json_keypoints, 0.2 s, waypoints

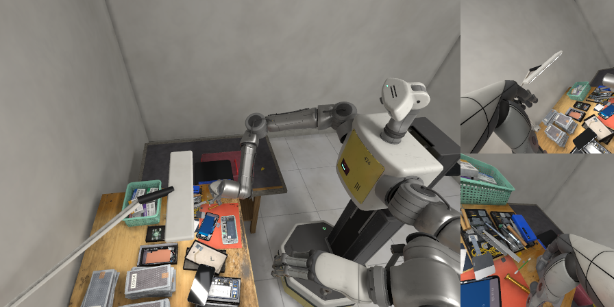R 681 -155 71, 0 0 -100, 39 -92 0, 11, tips 17 32 122, 18 70 124, 7 47 80, -10 43 71. L 514 402 545, 33 -18 -93, -82 43 -38, 104, tips 9 10 133, 25 -112 135, 6 -113 135, -11 -113 131. Camera 701 577 1124, -9 -71 -70, -99 13 0
{"right": {"points": [681.1, -155.0, 190.8, 675.2, -141.3, 70.7, 687.2, -169.5, 70.8], "thumb": [16.5, 31.6, 122.3], "index": [18.2, 70.1, 123.7], "middle": [6.5, 46.8, 80.4], "ring": [-10.3, 43.2, 71.4]}, "left": {"points": [473.6, 423.3, 655.9, 462.9, 428.4, 521.4, 564.2, 375.0, 568.2], "thumb": [8.8, 9.9, 133.1], "index": [24.9, -112.5, 134.8], "middle": [6.5, -112.6, 135.3], "ring": [-11.4, -113.2, 131.3]}}

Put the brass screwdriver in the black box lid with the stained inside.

{"right": {"points": [679.7, -156.3, 160.9, 674.0, -141.8, 40.9, 686.0, -170.5, 40.9], "thumb": [16.2, 31.7, 122.4], "index": [17.3, 70.2, 124.1], "middle": [6.5, 46.7, 80.5], "ring": [-10.4, 42.6, 72.0]}, "left": {"points": [473.8, 423.1, 656.0, 463.0, 428.2, 521.5, 564.3, 374.8, 568.2]}}
